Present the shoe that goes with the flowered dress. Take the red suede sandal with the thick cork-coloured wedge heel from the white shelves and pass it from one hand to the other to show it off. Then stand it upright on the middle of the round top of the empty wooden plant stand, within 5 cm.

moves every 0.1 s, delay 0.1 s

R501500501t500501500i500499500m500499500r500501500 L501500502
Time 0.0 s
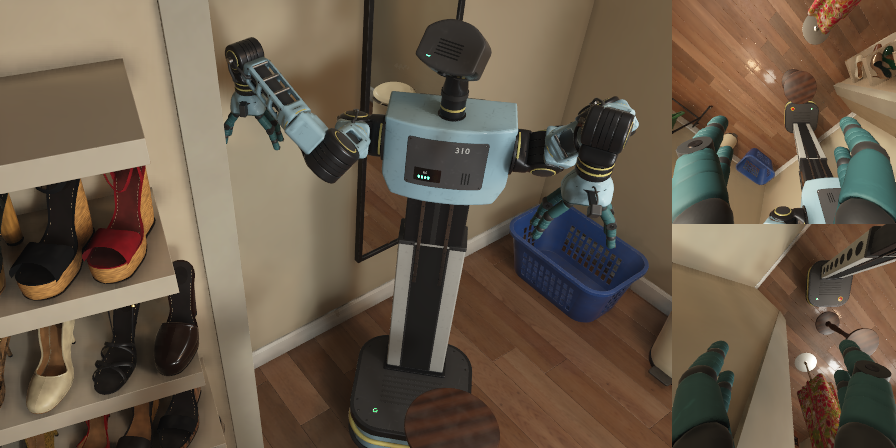C542 R450728585500600500598500482112t519434631i519566631m481566631r481434631e500707539 L610702473500600500402500518112t519566631i519434631m481434631r481566631e639683535

R502498501501499502500t500505500i500495500m500495500r500505500
R503496500502498504500e513499498
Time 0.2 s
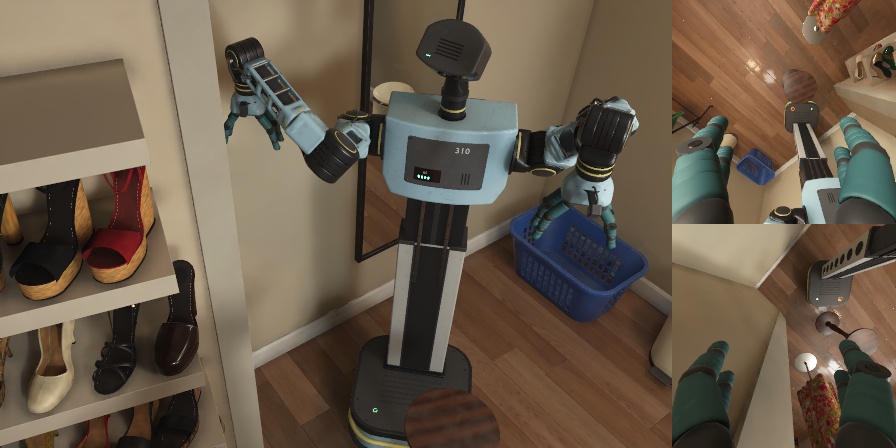C542 R450728585500600500598501483112t519436631i519564631m481564631r481436631e500707539 L610702473500600500402500518112t519566631i519434631m481434631r481566631e639683535

R505493499504495508500t500504500i500496500m500496500r500504500e525497497
R508490497507493511500t500502500i500498500m500498500r500502500e534500495
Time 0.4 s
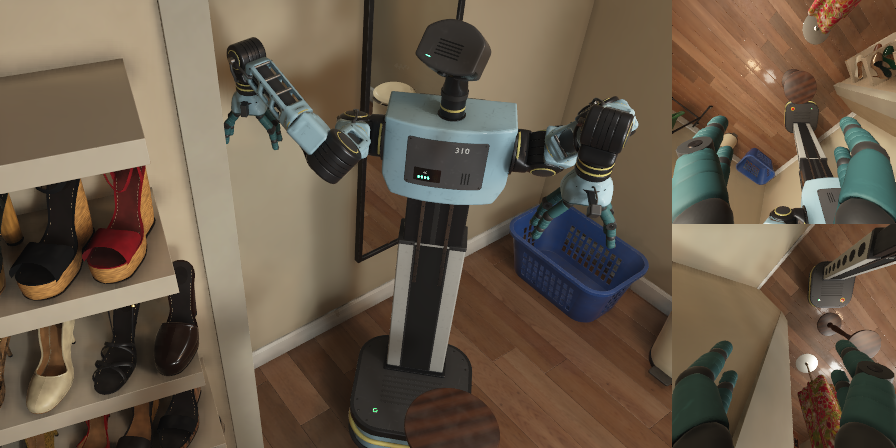C542 R451727585496600502599504485105t519439631i519561631m481561631r481439631e503707539 L610702473500600500402500518112t519566631i519434631m481434631r481566631e639683535

R511487495509491515500t500508502i500488503m500488503r500512503e538510492
R512485492511490517500t500502500i500498500m500498500r500502500e536521490
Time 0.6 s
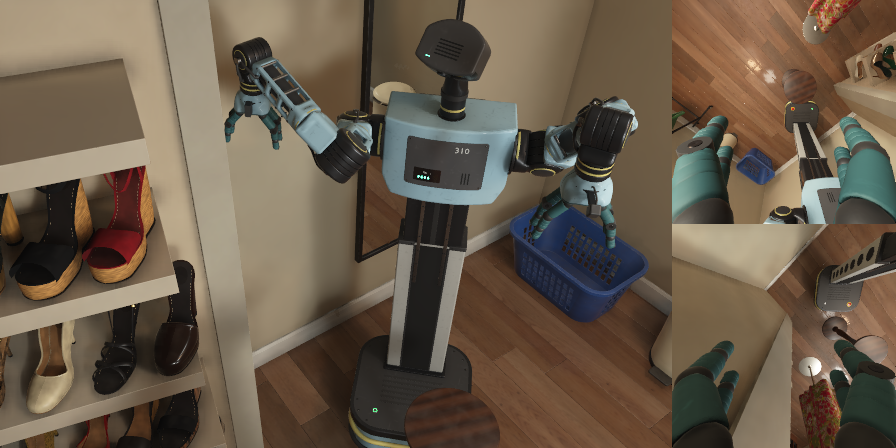C542 R452725584489599506599512489101t519441632i519558632m481558632r481442632e509707538 L610702473500600500402500518112t519566631i519434631m481434631r481566631e639683535

R513484489512490518500t500510501i500484502m500484502r500516502e534528490
R512484486512490518500t500498499i500502499m500502499r500498499e528537489
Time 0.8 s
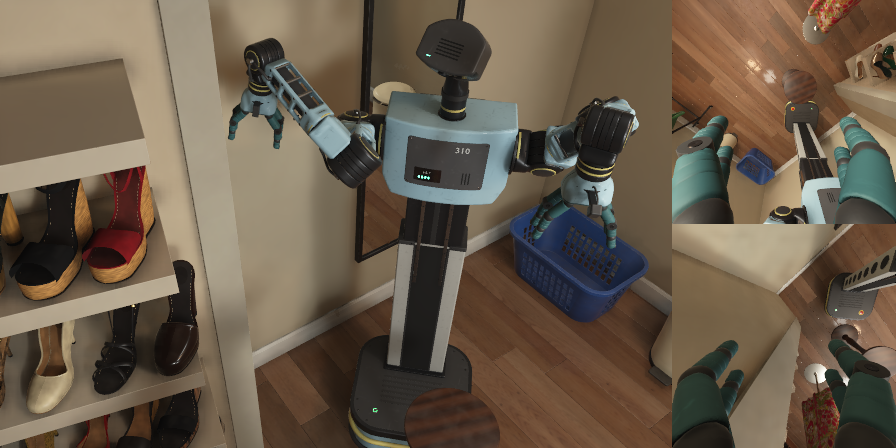C542 R454723583478597512597523496093t519445632i519554633m481554633r481446633e514711536 L611702473500600500402500518112t519566631i519434631m481434631r481566631e639683535

R512484482512490518500t500508501i500487501m500487501r500513501e520545489
R512485479513489519500t500495499i500508498m500508498r500492498e513551491
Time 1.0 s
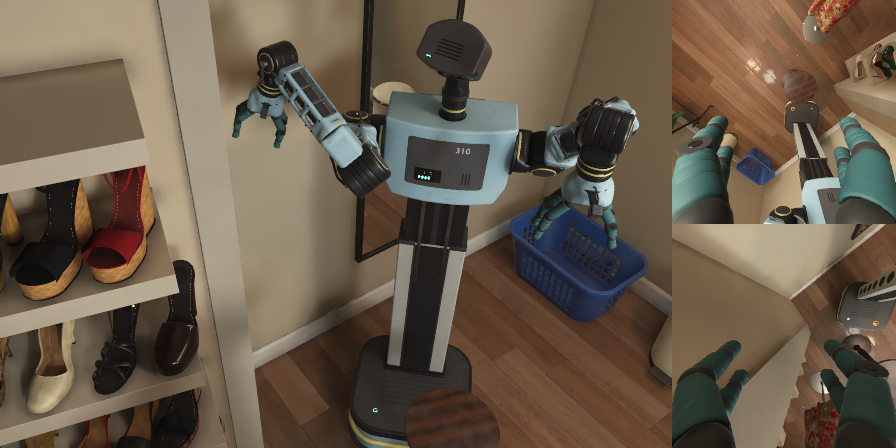C542 R455721581470594515595530501089t519446632i519551633m481551633r481449633e517714535 L611702473500600500402500518112t519566631i519434631m481434631r481566631e639683534

R512485475513489518500e506553493
R513485472514489518500e505552497
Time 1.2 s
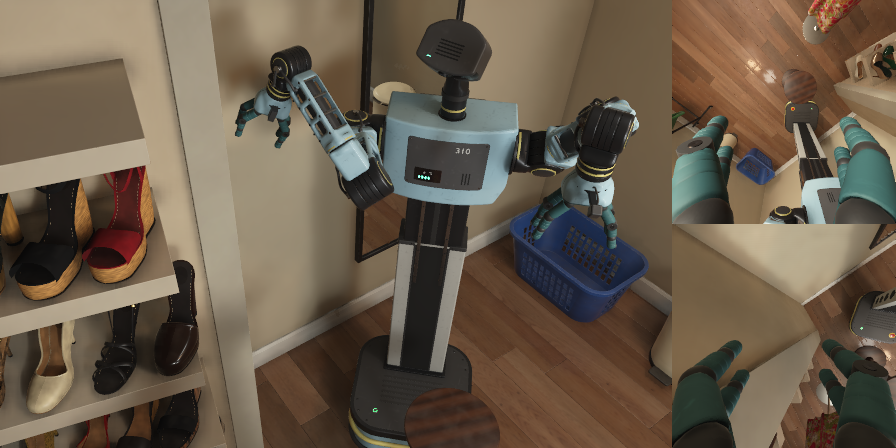C542 R457717576456588521590542511093t519445632i519553632m481553632r481447632e520726533 L611702473500600500402500518112t519566631i519434631m481434631r481566631e639683535

R513485468514489518500e502549500
R512485465514490518500e501548502
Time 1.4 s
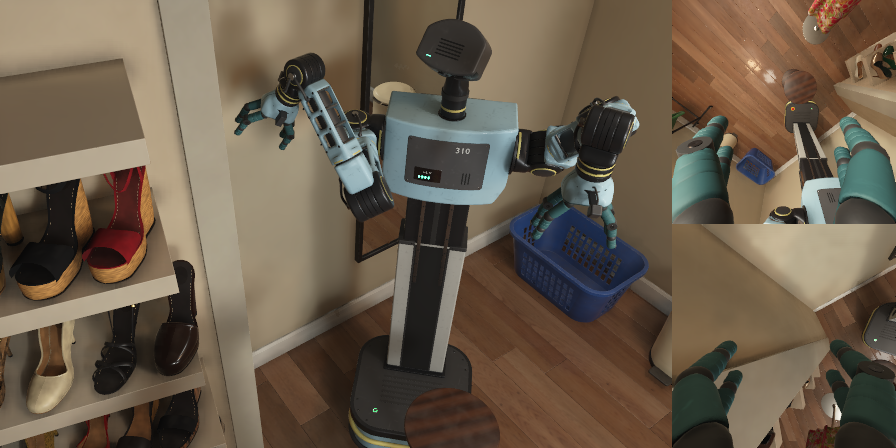C542 R459715572447581525584550520098t519442631i519557632m481557632r481443632e521734533 L611702473500600500402500518112t519566631i519434631m481434631r481566631e639683535

R511485461514490517500e505542504
R510485458515490517500e509537506
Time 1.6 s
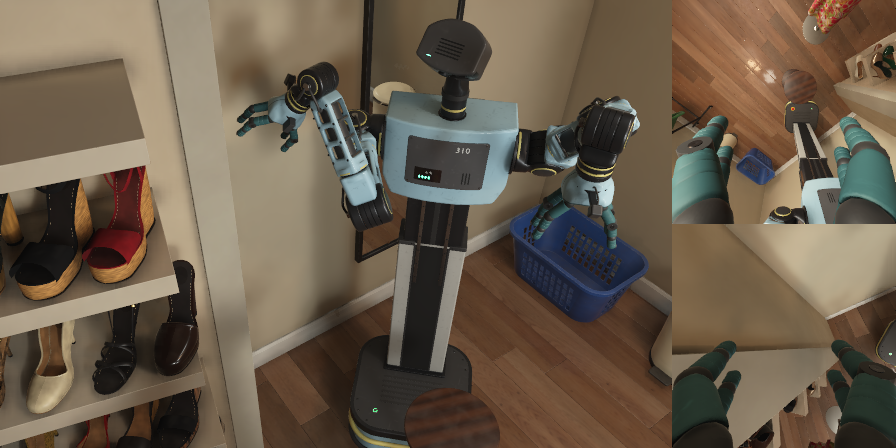C542 R461712566437573528578556529099t519442631i519558631m481558631r481442631e521741533 L611702473500600500402500518112t519566631i519434631m481434631r481566631e639683535

R510485454515490517500e504533506
R509485451515490517500e496530506
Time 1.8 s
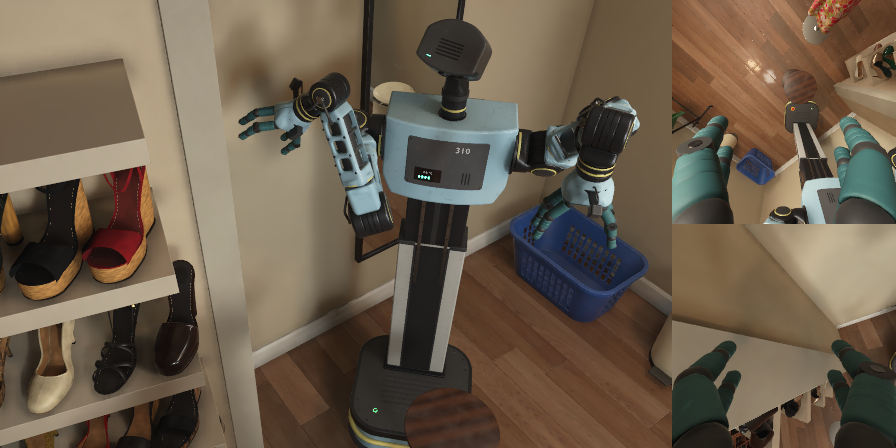C542 R462709558429564530570560538099t519442631i519558631m481558631r481442631e523747534 L611702473500600500402500518112t519566631i519434631m481434631r481566631e639683535

R507485448515490517500e494527506
R504485445516490516500
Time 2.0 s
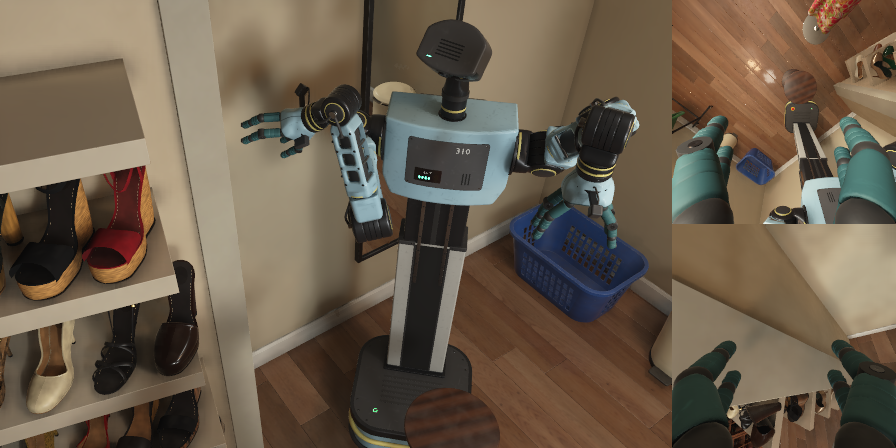C542 R464707550422554531562563546099t519442631i519558631m481558631r481442631e522751535 L611702473500600500402500518112t519566631i519434631m481434631r481566631e639683535

R501486442516490516500
R500486439517490515500
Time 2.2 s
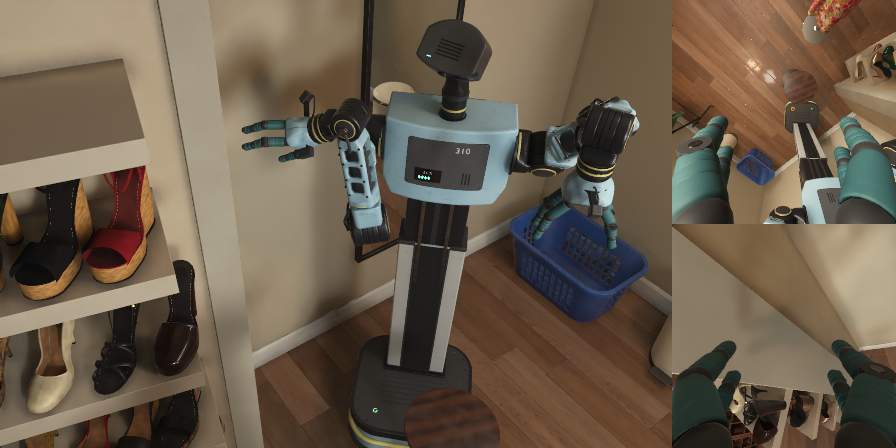C542 R464704541416544532554563555099t519442631i519558631m481558631r481442631e521754536 L611702473500600500402500518112t519566631i519434631m481434631r481566631e639683535

R497486437517489515500
R493487435518489515500
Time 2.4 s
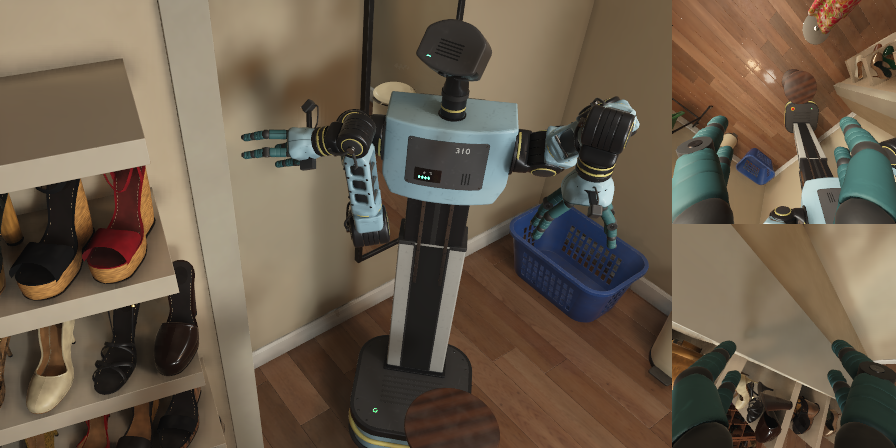C542 R464702533412537531548562562099t519442631i519558631m481558631r481442631e522755536 L611702473500600500402500518112t519566631i519434631m481434631r481566631e639683535

R487487434518489514500e489499499
R481488434518489513500e485495497
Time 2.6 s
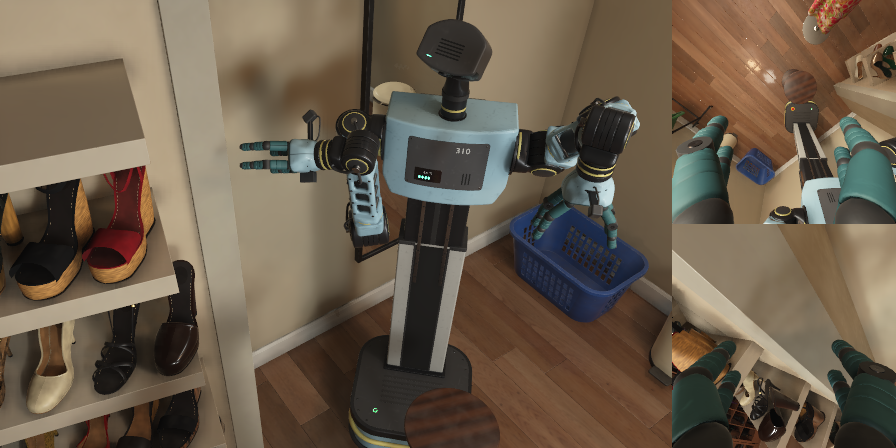C542 R463700523408526529539559570099t519442631i519558631m481558631r481442631e521755536 L611702473500600500402500518112t519566631i519434631m481434631r481566631e639683535

R474489435518488512500e482491496
R467491438519488510500e480489496
